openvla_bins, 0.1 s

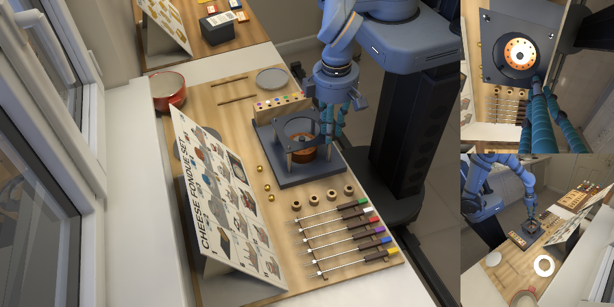R 256 -52 987, 13 67 73, 35 -72 60, 26. Base. Camera 1662, -13 -67 -73

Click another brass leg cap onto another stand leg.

128 128 128 128 128 128 57 128 128 128
